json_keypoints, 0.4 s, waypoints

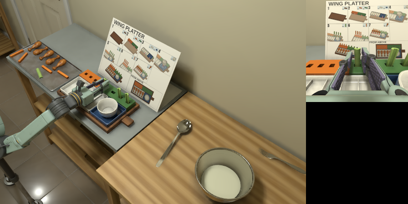R 621 -409 84, 99 0 -10, 0 -100 -2, 26. Base. Camera 28 -1244 1035, 51 45 -74, 66 -75 0
{"arm": {"points": [501.3, -409.0, 96.3, 620.6, -385.7, 84.1, 620.7, -431.3, 83.3]}, "base": [0.0, 0.0, 0.000]}

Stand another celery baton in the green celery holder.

{"arm": {"points": [501.3, -409.2, 102.3, 620.6, -385.3, 90.1, 620.7, -431.8, 89.2]}, "base": [0.0, -0.1, 0.000]}
